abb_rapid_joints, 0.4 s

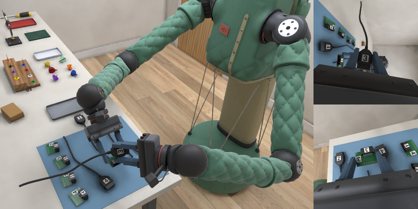R joints 64 6 -52 70 -100 74 -39, 925 211 73, 2 71 -70, 100 -4 -1, 54. L joints 42 34 -14 90 -89 60 32, 954 288 175, 55 -81 -21, -13 -33 94, 35. Torso joints 553. Camera 1215 772 769, -50 -61 -61, -79 61 4
T_ROB_R: MoveAbsJ [63.9,6.4,-51.8,70.1,-100.2,73.9,-39.0], vmax, fine, tool0;
T_ROB_R: g_MoveTo 53.9;
T_ROB_L: MoveAbsJ [41.6,33.5,-14.2,89.9,-89.4,59.7,32.4], vmax, fine, tool0;
T_ROB_L: g_MoveTo 35.3;
Set_torso [552.7];

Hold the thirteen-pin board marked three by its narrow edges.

T_ROB_R: MoveAbsJ [65.5,6.3,-49.8,70.9,-98.4,75.5,-23.7], vmax, fine, tool0;
T_ROB_R: g_MoveTo 43.9;
T_ROB_L: g_MoveTo 25.8;
